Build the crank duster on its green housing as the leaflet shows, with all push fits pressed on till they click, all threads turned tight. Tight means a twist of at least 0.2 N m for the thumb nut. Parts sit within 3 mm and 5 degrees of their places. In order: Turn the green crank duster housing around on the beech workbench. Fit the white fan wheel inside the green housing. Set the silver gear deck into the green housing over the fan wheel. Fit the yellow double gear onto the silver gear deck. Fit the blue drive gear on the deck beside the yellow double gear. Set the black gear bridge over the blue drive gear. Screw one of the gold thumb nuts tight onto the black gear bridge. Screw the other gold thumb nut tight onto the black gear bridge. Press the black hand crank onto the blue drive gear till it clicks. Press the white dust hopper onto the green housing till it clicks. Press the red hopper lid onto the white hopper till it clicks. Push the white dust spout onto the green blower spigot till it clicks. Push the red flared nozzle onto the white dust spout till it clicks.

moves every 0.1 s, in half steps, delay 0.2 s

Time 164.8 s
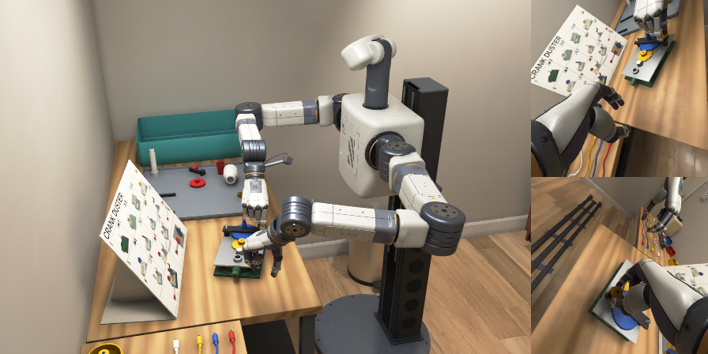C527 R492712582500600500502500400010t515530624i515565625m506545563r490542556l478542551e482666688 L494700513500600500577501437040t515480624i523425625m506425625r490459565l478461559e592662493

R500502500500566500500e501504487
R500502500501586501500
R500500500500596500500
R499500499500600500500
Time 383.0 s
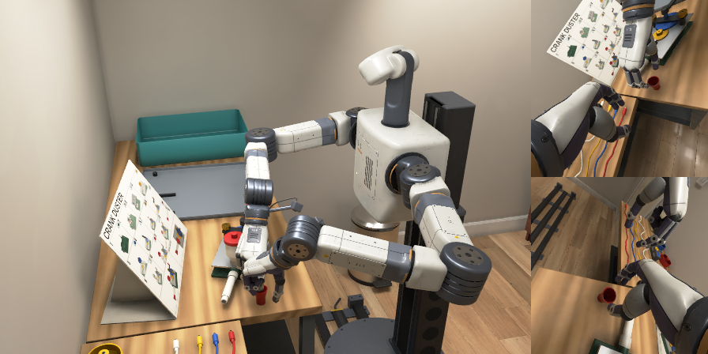C527 R491713519500600500484500401046t515516624i523577625m506578625r490540566l479540559e493667626 L495698487500600500582500443041t514481625i524425626m506426625r490460566l478461560e592664457

Lt501527498i494475497m500525458
Lt501520497i494484496m501512464
hold
Lm500500492
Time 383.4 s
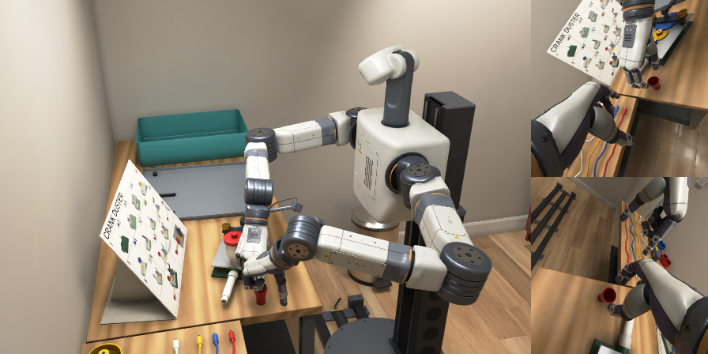C527 R491713519500600500484500401046t515516624i523577625m506578625r490540566l479540559e493667626 L495698487500600500582500443066t515509624i517398625m506456582r490460566l478461560e592664457

hold
Lm500500499
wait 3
R498486511t500505500i500495500m500495500 L500504508494498503500t500491501i500509500
R494472527 L501508523490496507500t500488501i500511500
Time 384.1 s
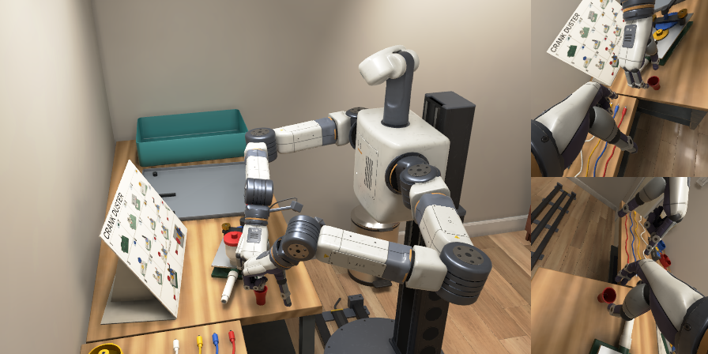C527 R491713519500600500484500401046t515516624i523577625m506578625r490540566l479540559e493667626 L495698487500600500582500443070t515512623i515399625m506456574r490460566l478461560e592664457

R489454547t500505500i500495500m500495500e486472544 L501514537485494510500t500485501
R487444564t500505500i500495500m500495500e484466564 L503518547481492512500t500487500i500510499
R484438578t500504500i500495500m500495500e484468578 L502522557475492515500t500487500i500513500
R483440588t500504500i500495500m500495500e488474587 L502524562471490517500t500487500i500513500
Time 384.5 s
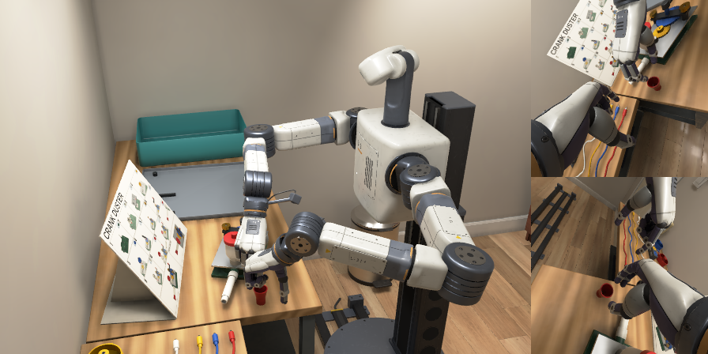C527 R489706526499600500484500401036t515521625i523572625m506572625r490541566l479540559e490662635 L495700492495599491584500446050t515499624i515410625m506456574r490460566l478461560e593664457

R479448596501500499500t500505500i500495500m500495500e492482591 L502526565471490517500t500490500i500506500
R478458600t500505500i500495500m500495500e498484593 L501526564471490517500t500497500i500503500
R478470603t500505500i500494500m500495500 L501526564469490515500t500498500
R478480605t500505500i500494500m500495500 L498524564469490515500i500503500
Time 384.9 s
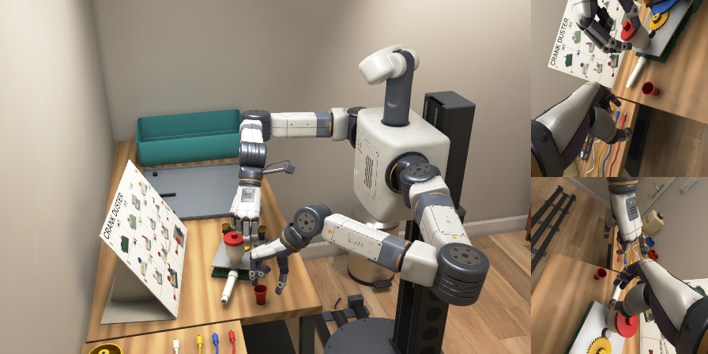C527 R486694546500600500484499401024t515526625i523566626m506566625r490540566l479540559e489657654 L495706504484594470588499452030t515484624i515423625m506456574r490460566l478461560e588667457

R477496607t500505500i500494500m500495500 L498526564469490515500t500487498i501514498m500500498r500500498l501499498
R477512604t500505500i500494500m500495500 L499526562469488515500t500495500i500505500m500500499r501500500l501500500
R481534591t500505500i500494500m500495500e523524587 L499526562468488514500t500501500i500497500m500500501r500500501
R486550574t500505500i500494500m500495500e521524571 L498530561469490512500i499492501
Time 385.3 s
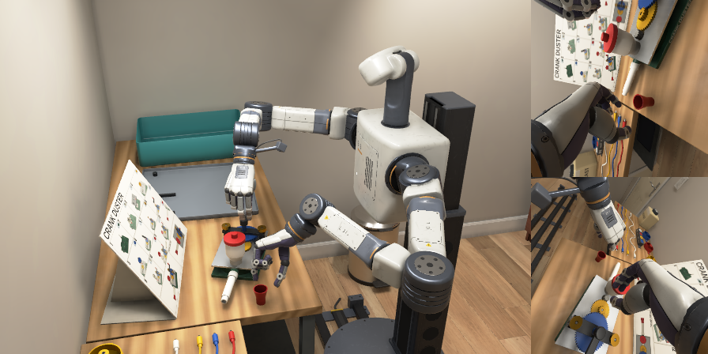C527 R481691568500600500484500401011t515532625i523559626m506560625r490540566l479540559e492659675 L495711517477583449591500459019t515478624i516431624m506456573r490460565l479461559e569675462

R492548544t500505500i500494500m500495500 L498536550472492509500m500500501e406540560
R496536519t500505500m500495500 L496540534476492508500
R499522504t500506500m500496500 L496534516485494505500
R500512500t500504499i500498499m500498499r500500499 L499526501493498502500
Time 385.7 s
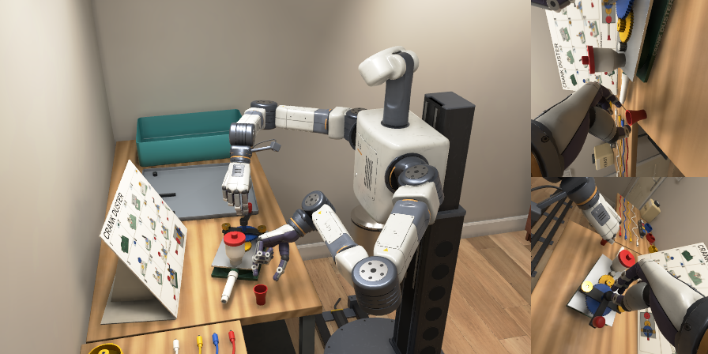C527 R479700582500600500484500401000t515538625i524552626m506554625r490540566l479540559e495664686 L495717528475568431594500466027t515482624i515424625m506456574r490460566l479461560e549684474

R500504497t500508497i499496498m500497498r500500497l500500498 L498514496
Rt500504498i499498499m500498499 L500508494
Rt500504498i499498499r500500497l500500497
Rt500504499r500500497
